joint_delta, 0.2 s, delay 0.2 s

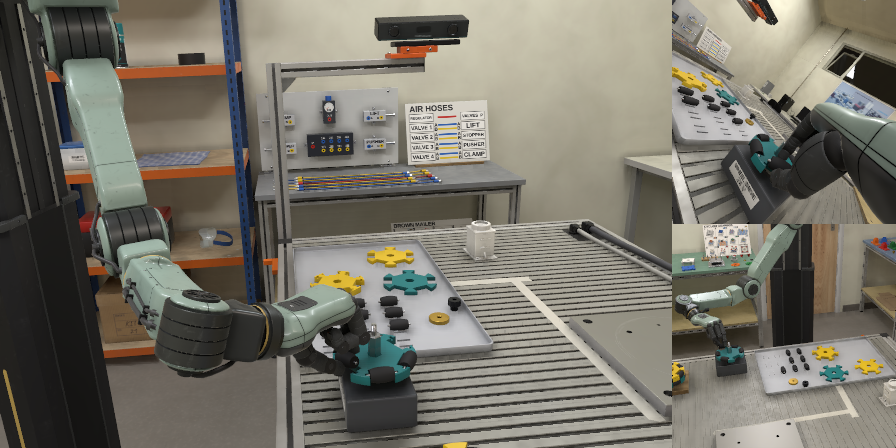R joints 52 36 60 69 -104 -90, 585 -303 108, 35 39 -85, 53 67 52, 7, tips 20 38 148, 21 73 150, 9 54 76, -14 52 68. Torso joints 731. Base. Camera 687 -980 517, -15 94 -30, 99 14 -4

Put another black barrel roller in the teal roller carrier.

R499519448496497510493t502511497i502490497m500499500r500500500 B500500500
